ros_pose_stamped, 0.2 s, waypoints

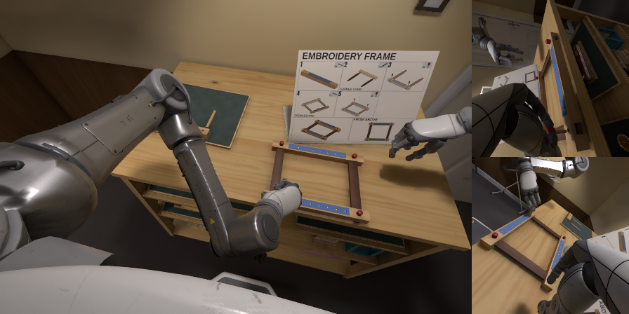R 592 -365 108, 0 4 -100, 0 100 4, 17, tips 15 28 134, 17 74 135, 7 47 80, -11 43 71. L 426 -29 54, 64 32 -70, -48 88 -4, 1, tips 18 -38 122, 19 -63 124, 7 -48 73, -11 -45 65. Base. Head 13 55. Camera 126 14 632, 56 13 -82, 23 -97 0
right_pose: {position: {x: 0.5915, y: -0.3653, z: 0.1084}, orientation: {x: 0.001, y: 1.000, z: 0.019, w: 0.000}}
right_gripper: {position: 0.0165}
right_thumb: {thumb_x: 0.0148, thumb_y: 0.0276, thumb_z: 0.1345}
right_index: {index_x: 0.0165, index_y: 0.0738, index_z: 0.1352}
right_middle: {middle_x: 0.0070, middle_y: 0.0469, middle_z: 0.0799}
right_ring: {ring_x: -0.0107, ring_y: 0.0433, ring_z: 0.0710}
left_pose: {position: {x: 0.4256, y: -0.0288, z: 0.0543}, orientation: {x: -0.235, y: 0.892, z: 0.079, w: 0.377}}
left_gripper: {position: 0.0008}
left_thumb: {thumb_x: 0.0177, thumb_y: -0.0385, thumb_z: 0.1217}
left_index: {index_x: 0.0192, index_y: -0.0634, index_z: 0.1243}
left_middle: {middle_x: 0.0067, middle_y: -0.0476, middle_z: 0.0729}
left_ring: {ring_x: -0.0110, ring_y: -0.0452, ring_z: 0.0650}
base: {forward: 0.0000, left: 0.0000, turn_left: 0.000}
head: {pan: 0.229, tilt: 0.960}

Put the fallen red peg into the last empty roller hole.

right_gripper: {position: 0.0167}
right_thumb: {thumb_x: 0.0154, thumb_y: 0.0273, thumb_z: 0.1337}
right_index: {index_x: 0.0166, index_y: 0.0725, index_z: 0.1351}
right_middle: {middle_x: 0.0069, middle_y: 0.0465, middle_z: 0.0797}
right_ring: {ring_x: -0.0107, ring_y: 0.0434, ring_z: 0.0708}
left_pose: {position: {x: 0.4253, y: -0.0289, z: 0.0498}, orientation: {x: -0.235, y: 0.893, z: 0.079, w: 0.377}}
left_gripper: {position: 0.0000}
left_thumb: {thumb_x: 0.0177, thumb_y: -0.0417, thumb_z: 0.1205}
left_index: {index_x: 0.0197, index_y: -0.0599, index_z: 0.1228}
left_middle: {middle_x: 0.0067, middle_y: -0.0474, middle_z: 0.0727}
left_ring: {ring_x: -0.0110, ring_y: -0.0451, ring_z: 0.0646}
head: {pan: 0.228, tilt: 0.960}
